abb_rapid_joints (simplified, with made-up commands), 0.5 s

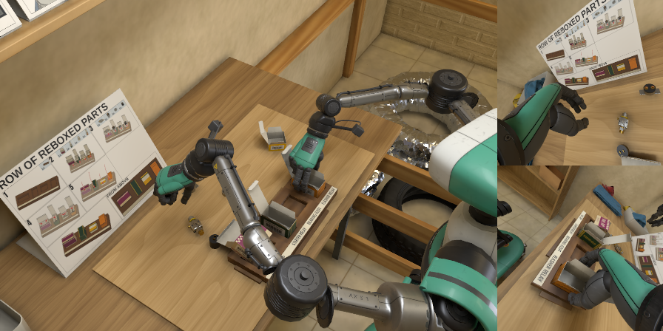R joints 103 48 -92 96 118 -63 -47, 506 -93 920, -1 -2 -100, 2 100 -2, 54, tips 14 12 124, 24 81 126, 6 81 125, -10 41 60, -21 39 55. L joints 119 35 -97 69 72 -79 59, 691 241 1051, 0 -1 -100, -91 -42 1, 16, tips 15 -31 125, 24 -62 125, 6 -62 125, -10 -40 66, -21 -39 60. Torso joints 199. Base. Camera 119 802 2009, 37 -57 -73, -83 -55 0
T_ROB_R: MoveAbsJ [102.6,47.8,-92.2,95.8,117.6,-63.4,-47.5], v10, fine, tool0;
T_ROB_R: g_MoveTo 53.7;
T_ROB_R: Set_thumb [14.4,12.0,124.4];
T_ROB_R: Set_index [23.8,80.7,125.6];
T_ROB_R: Set_middle [6.3,80.8,125.2];
T_ROB_R: Set_ring [-10.0,41.4,60.0];
T_ROB_R: Set_little [-21.4,39.3,54.8];
T_ROB_L: MoveAbsJ [118.5,35.5,-96.6,68.7,71.6,-79.0,58.6], v10, fine, tool0;
T_ROB_L: g_MoveTo 16.1;
T_ROB_L: Set_thumb [14.8,-31.0,124.7];
T_ROB_L: Set_index [23.6,-62.0,125.2];
T_ROB_L: Set_middle [6.1,-62.2,125.4];
T_ROB_L: Set_ring [-9.8,-40.2,65.8];
T_ROB_L: Set_little [-21.4,-39.0,59.6];
Set_torso [199.0];
Set_base [0.0,0.0,0.0];

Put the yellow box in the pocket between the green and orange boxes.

T_ROB_R: MoveAbsJ [107.3,48.0,-89.1,94.9,119.2,-68.2,-42.4], v150, fine, tool0;
T_ROB_R: g_MoveTo 36.3;
T_ROB_R: Set_thumb [15.1,22.1,124.5];
T_ROB_R: Set_index [23.8,71.6,125.7];
T_ROB_R: Set_middle [6.3,71.2,125.2];
T_ROB_R: Set_ring [-10.0,40.0,65.6];
T_ROB_R: Set_little [-21.4,39.1,59.9];
T_ROB_L: MoveAbsJ [118.6,35.5,-96.6,68.7,71.6,-79.1,58.7], v10, fine, tool0;
T_ROB_L: Set_thumb [14.8,-31.2,123.9];
T_ROB_L: Set_ring [-9.8,-40.2,66.0];
T_ROB_L: Set_little [-21.2,-39.0,59.6];
